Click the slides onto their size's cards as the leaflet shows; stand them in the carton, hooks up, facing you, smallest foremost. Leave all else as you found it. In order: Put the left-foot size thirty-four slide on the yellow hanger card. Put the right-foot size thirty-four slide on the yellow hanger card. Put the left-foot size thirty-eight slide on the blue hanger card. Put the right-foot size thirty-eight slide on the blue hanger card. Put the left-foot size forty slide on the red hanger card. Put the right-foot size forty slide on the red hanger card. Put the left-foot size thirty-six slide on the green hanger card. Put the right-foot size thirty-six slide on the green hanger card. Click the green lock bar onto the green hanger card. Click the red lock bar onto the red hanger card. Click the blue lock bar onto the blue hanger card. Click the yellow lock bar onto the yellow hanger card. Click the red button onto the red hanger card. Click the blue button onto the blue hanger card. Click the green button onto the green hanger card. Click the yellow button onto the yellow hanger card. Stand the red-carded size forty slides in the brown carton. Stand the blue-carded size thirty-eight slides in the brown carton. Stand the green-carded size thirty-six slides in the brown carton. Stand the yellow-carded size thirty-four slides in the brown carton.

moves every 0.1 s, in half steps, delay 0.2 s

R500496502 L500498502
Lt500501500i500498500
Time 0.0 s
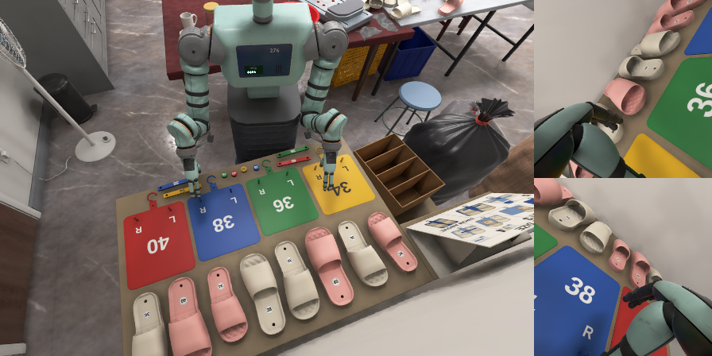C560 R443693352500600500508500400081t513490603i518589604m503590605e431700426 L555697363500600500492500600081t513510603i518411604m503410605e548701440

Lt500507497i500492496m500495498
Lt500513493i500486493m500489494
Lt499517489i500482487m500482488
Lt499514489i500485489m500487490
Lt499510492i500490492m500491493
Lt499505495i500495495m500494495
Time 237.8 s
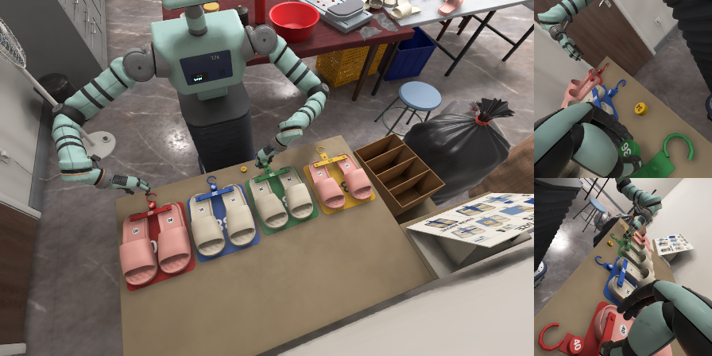C560 R390698346502600499600498508040t512513604i517566605m503566606e328663403 L502716388500600499592500538018t513478604i517447606m503447605e556684458

L500516502
hold
hold
hold
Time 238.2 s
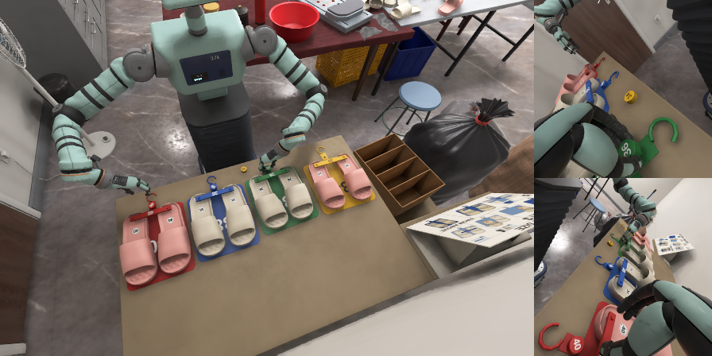C560 R390698346502600499600498508040t512513604i517566605m503566606e328663403 L504722388500600499592500539018t513478604i517447605m503447605e555687461

L499502504
L499506506
L499510506
L501510504
L501506504
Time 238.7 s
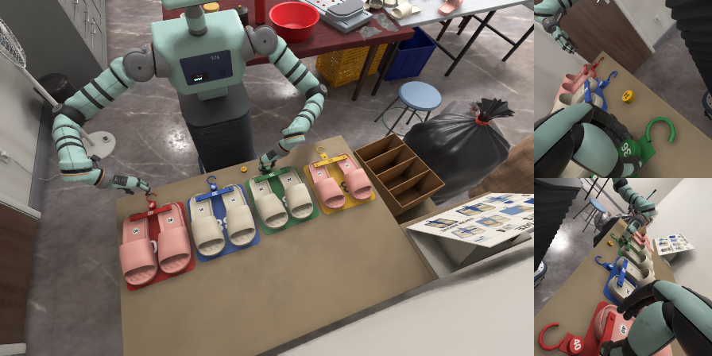C560 R390698346502600499600498508040t512513604i517566605m503566606e328663403 L504724389501600499592500539018t513478604i518447605m503447605e555688462

hold
L500498502
hold
Lt500494499i500503499m501502499
L500500502t500498500i500501500m500501500
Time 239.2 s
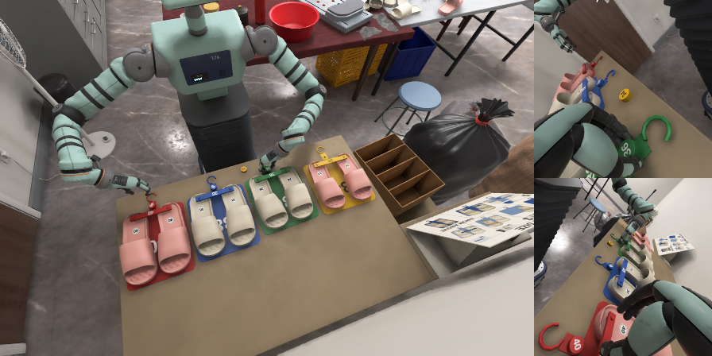C560 R390698346502600499600498508040t512513604i517566605m503566606e328663403 L504725389501600499592500539018t513478604i518447605m503447605e555689463

Lt500501500i500499500m500499500
L502498500t500501500i500499500
L504498499t500502500i500498500m500498500
L504498499t500502500i500497500m500497500
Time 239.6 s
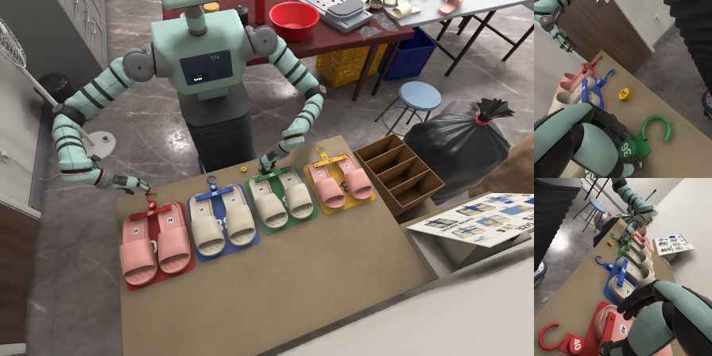C560 R390698346502600499600498508040t512513604i517566605m503566606e328663403 L503726389501600499592500539020t513479604i518447605m503446605e554689463

L502496500t500505500i500493500m500493500
L500484502t500504500i500493500
L501474504t500496500i500503500m500504500
L500478502t500493500i500505500m500505500e501496494
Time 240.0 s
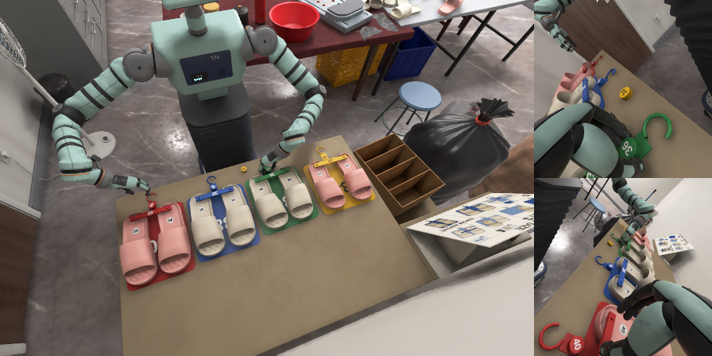C560 R390698346502600499600498508040t512513604i517566605m503566606e328663403 L504725389501600499592500539026t513481604i518443605m503443605e554689462

L500486502
Lt500495500i500506500m500506500
Lt500496500i500505500
Lt500496500i500506500m500505500
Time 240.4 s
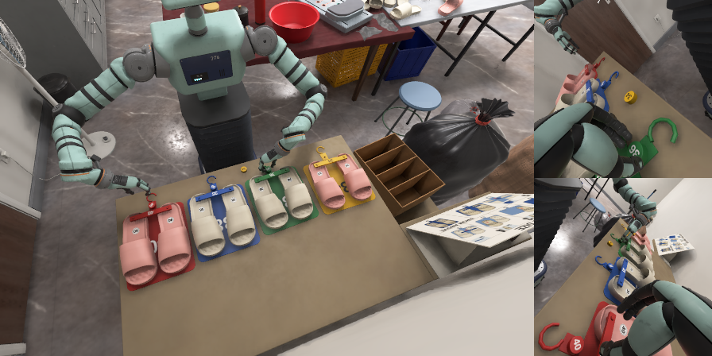C560 R390698346502600499600498508040t512513604i517566605m503566606e328663403 L504722389501600499592500539021t513478605i518444605m503445605e555688462

Lt500496500i500506500m500506500
Lt500495500i500506500m500506500
L500500502t500495500i500506500m500506500
L500512502t500495500i500506500m500506500
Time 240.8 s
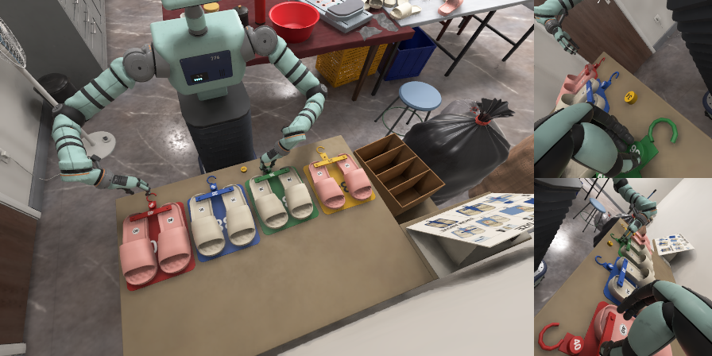C560 R390698346502600499600498508040t512513604i517566605m503566606e328663403 L504722389501600499592500539010t513473605i518451606m503450606e555688462

L500522502t500495500
L500520502t499495500
L502520502t499494500
Lt500495498i500502499m501501499
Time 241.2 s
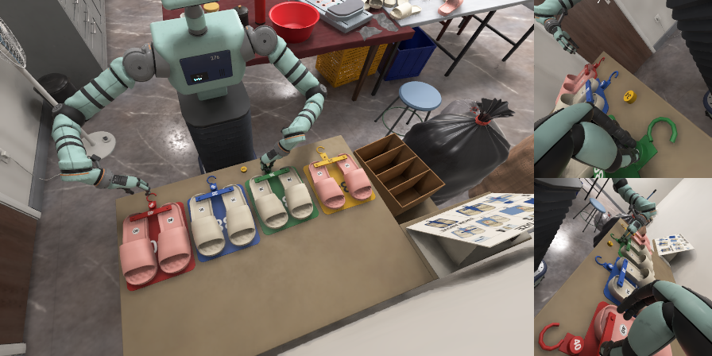C560 R390698346502600499600498508040t512513604i517566605m503566606e328663403 L504723389500600499592500539000t513470605i518457606m503457606e555688462

Lt501493498i500503499
L500514502m500501499
L500486502t501486495i499506497m500503498
L496456501t501487496i499505498m500502499
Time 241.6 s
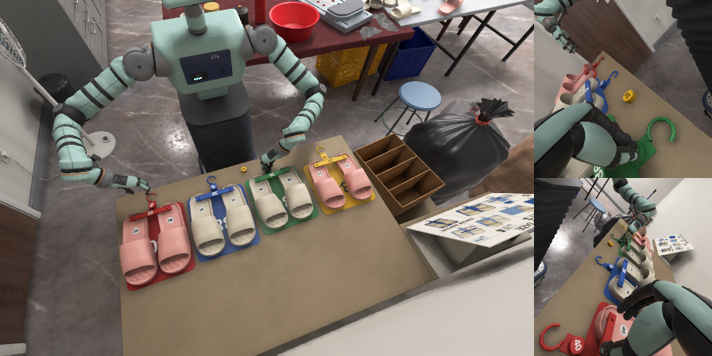C560 R390698346502600499600498508040t512513604i517566605m503566606e329664402 L504723389501600499592499539000t513468605i518460605m504459605e555688461

L470436501500496502500t501496498i500499500m500496500
L440440507500494500500t501510500i501487501m500486501
L416466507500492500500t501520500i500481501m500476502e475504462
L403494505500490502500t500520501i501480500m500481501
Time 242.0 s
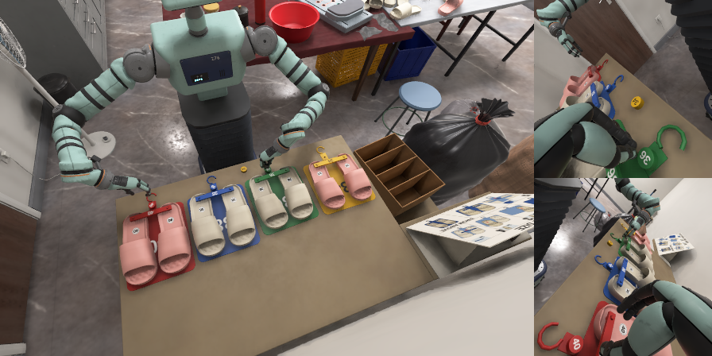C560 R390698345502600499600498508040t512513604i517566605m503566606e328664403 L501715388501600500592499540000t512465604i518458605m504459604e556684459

L415510503500490502500t500514500i499486499m500488500
L437518501500492502500
L466512502
Li500499500
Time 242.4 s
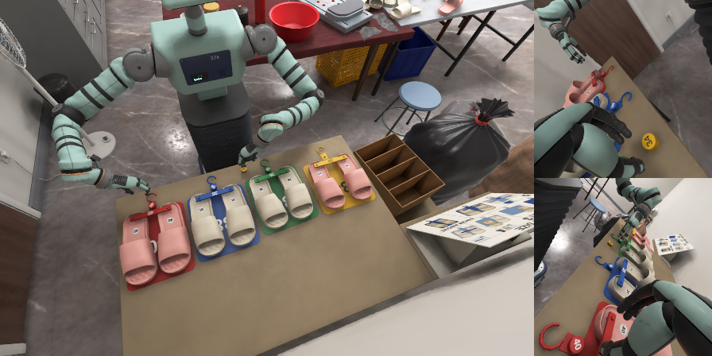C560 R390698346502600499600498508040t512513604i517566605m503566606e328663403 L482713389501600500589499546033t513483605i518439606m503438606e550686451

L501498504498500500500
hold
hold
L502526502
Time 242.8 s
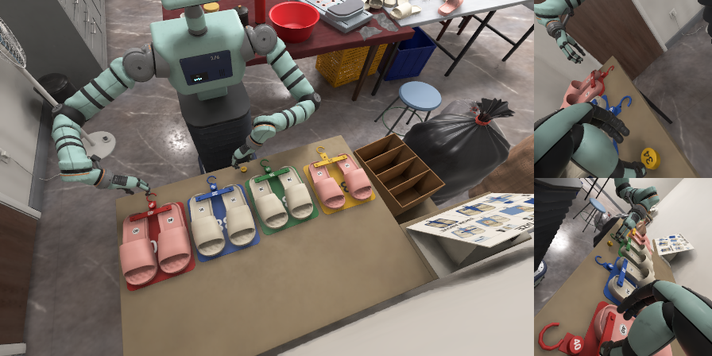C560 R390698346502600499600498508040t512513604i517566605m503566606e328663403 L478715389500600500588500548037t513485604i518436605m503436605e547688450

L502552502500500502500
L501550504
L501538504t500497500i500502500m500503500e485526517
L502522502t500495500i500505500m500505500
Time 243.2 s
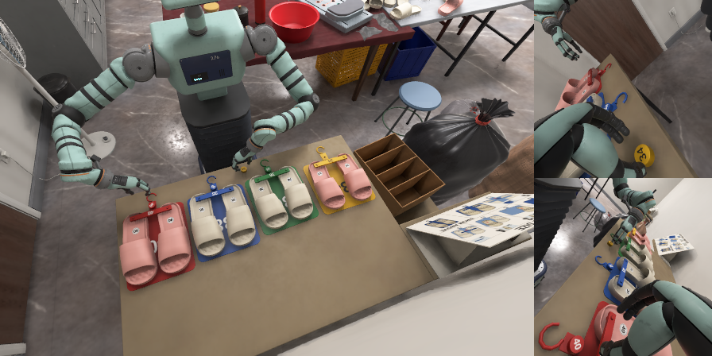C560 R390698346502600499600498508040t512513604i517566605m503566606e328663403 L478721389500600500588500548037t513486604i518436605m503436605e546691452

L500506502m500505500
L500500502t500496500i500505500m500505500
Lt500496500i500505500m500505500
Li500505500m500505500
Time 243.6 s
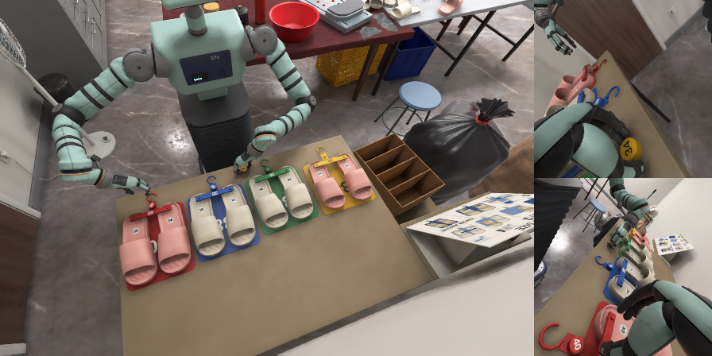C560 R390698346502600499600498508040t512513604i517566605m503566606e328663403 L478726389500600500588500548029t513482604i518440605m503440605e544695454

Lt500496500i500505500m500505500
Lt500496500i500505500m500505500
Lt499500500i500501500m500501500
Lt500496499i500502499m500501499
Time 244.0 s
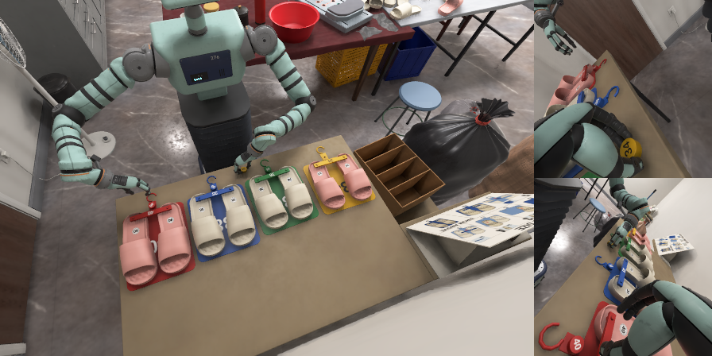C560 R390698346502600499600498508040t512513604i517566605m503566606e328663403 L478726389500600500588500548022t513479604i518445605m503445605e544695454

Lt500491498i500504499m500502499
L502494502t501488497i500506498m500503499
L502468502
L507442503t501489497i499508498m500505498
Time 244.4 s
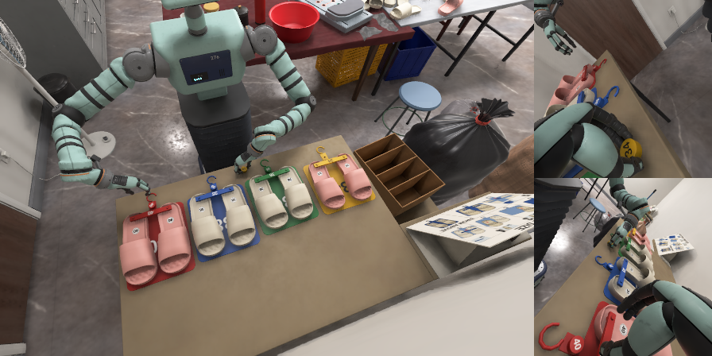C560 R390698346502600499600498508040t512513604i517566605m503566606e328663403 L478726389500600500588500548020t513479604i518446605m503446605e544695454

L530434509t500493499i499505499m500504499
L557438514t500492498i499506498m500505498
L580462518498500500500t501491498i500507498
L595484519t501489497e544482555
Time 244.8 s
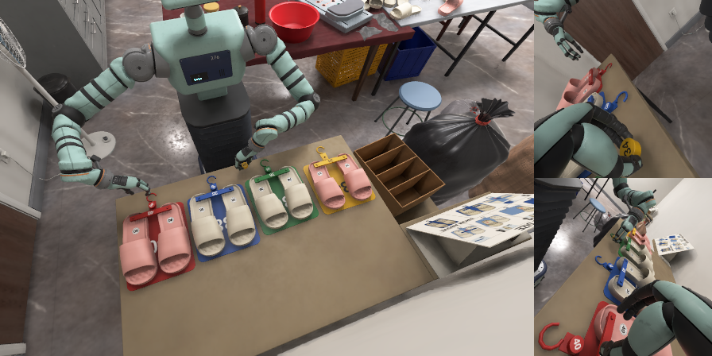C560 R390698346502600499600498508040t512513604i517566605m503566606e328663403 L481717389500600500588500548019t513477604i518446605m503446605e549689453

L599496521e539486560
L599498521e535482557
L599498521
L597498521
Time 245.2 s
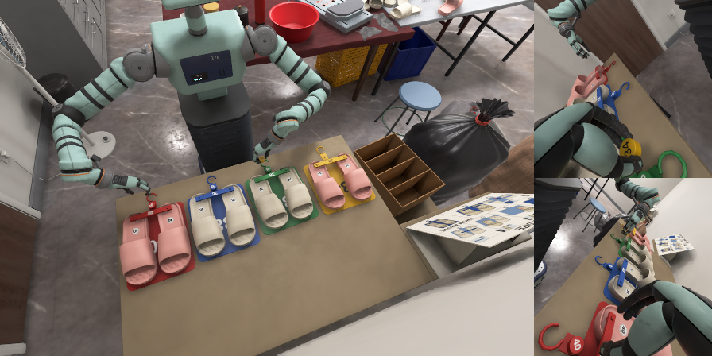C560 R390698346502600499600498508040t512513604i517566605m503566606e328664403 L500712393499600499588501548018t513478604i518447605m503447605e559684464

L597500521500500500500
L597500521
L597498521
L597498521e510484531
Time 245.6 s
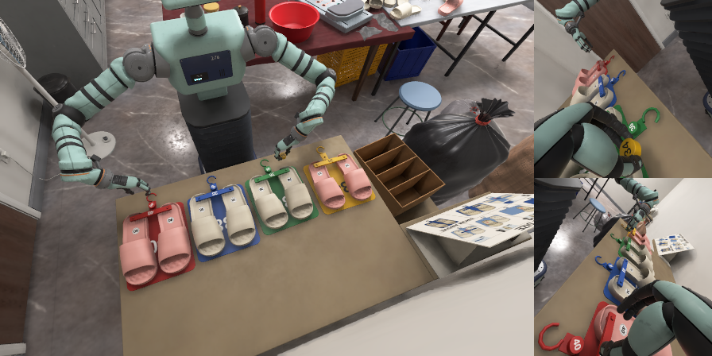C560 R390698346502600499600498508040t512513604i517566605m503566606e328663403 L522712398499600499588501548018t513478604i518447605m503447605e565678476

L597498521
L597498521500500500500
L597498519
L593502518
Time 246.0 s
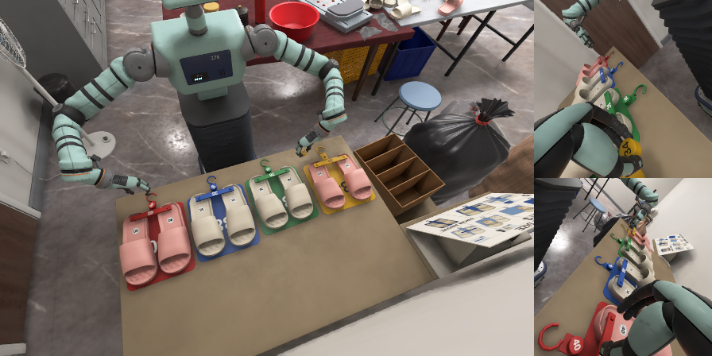C560 R390698346502600499600498508040t512513604i517566605m503566606e328663403 L543712402499600498588502548018t513478604i518447605m503447605e568674484

L572524515500500498500
L549546512
L524546508
L505534503
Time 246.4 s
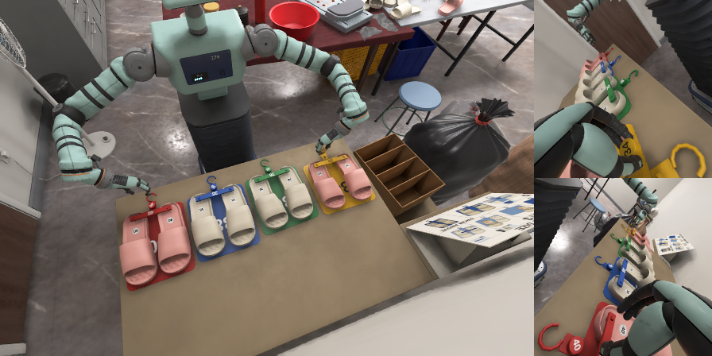C560 R390698346502600499600498508040t512513604i517566605m503566606e328663403 L563714406498600498588503548018t513478604i518447605m503447605e569672486

L498518502t500491498i499506498m501504499
Lt500493499i499505499m501503499
hold
hold
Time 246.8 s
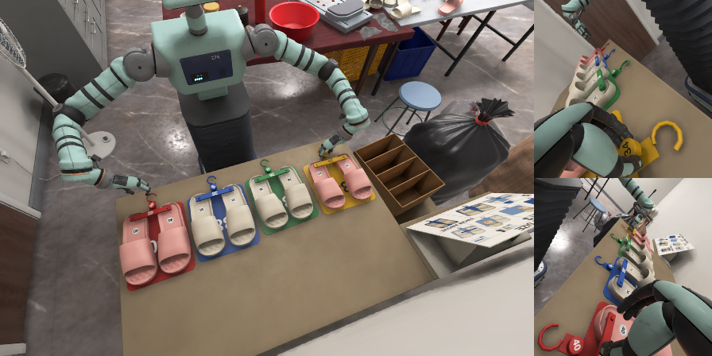C560 R390698346502600499600498508040t512513604i517566605m503566606e328663403 L566722407498600498588502548018t513478604i518447605m503447605e567676485

Lt500492498i500504499
hold
L498496500
hold
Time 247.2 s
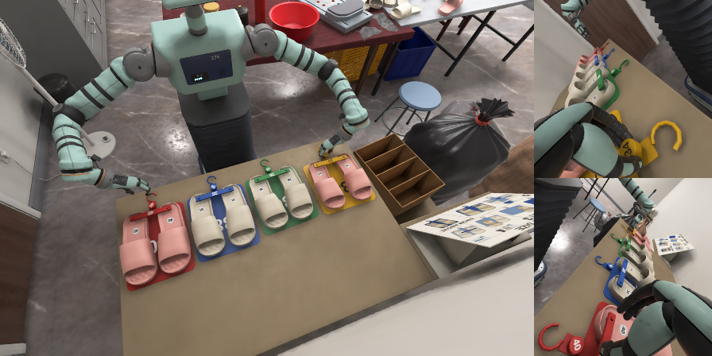C560 R390698346502600499600498508040t512513604i517566605m503566606e328663403 L566722407499600498588502548019t513478605i518447605m504447605e567676485

hold
hold
L499502504
L501506506
L501510506
